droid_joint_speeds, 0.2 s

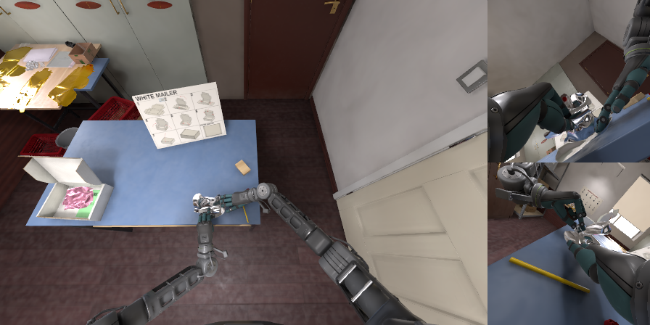R joints 18 12 -48 67 74 -53 -82, 401 37 747, -1 21 -98, -7 98 21, 30, tips 56 104 75, 27 143 97, 4 154 102, -17 145 97. L joints -13 27 -56 81 -112 -78 133, 354 166 828, 91 11 -41, -41 -4 -91, 0, tips 13 -41 125, 17 -53 126, 6 -45 65, -10 -42 57. Torso joints 477. Base. Head 0 64. Camera 222 0 1621, 44 0 -90, 0 -100 0

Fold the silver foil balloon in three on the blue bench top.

[0.00, 0.00, 0.00, 0.00, 0.00, 0.00, 0.00, 0.85, 0.000, 0.000, 0.000, 0.000, 0.000, 0.000, 0.001, -0.005, 0.003, 0.000, 0.000, 0.000, 0.02, -0.01, 0.00, -0.03, -0.02, -0.02, 0.02, 1.00, 0.000, 0.000, 0.000, 0.000, 0.000, 0.000, 0.000, 0.000, 0.000, 0.000, 0.000, 0.000, 0.000, 0.000, 0.000, 0.00, 0.00, 0.00]
